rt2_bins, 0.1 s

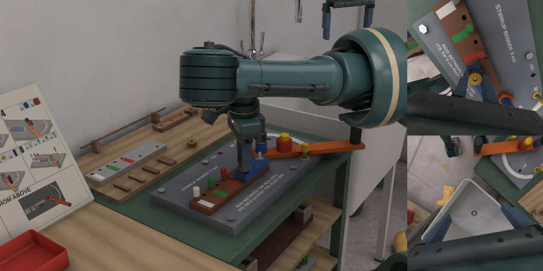R 481 1 264, 0 0 -100, 0 100 0, 110. L 236 384 57, 0 0 -100, 100 -5 0, 27. Base. Camera -681 700 581, 88 -21 -42, -26 -97 -5

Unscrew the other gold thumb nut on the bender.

0 128 128 128 128 128 128 0 128 128 128 127 129 172 255 128 128 128
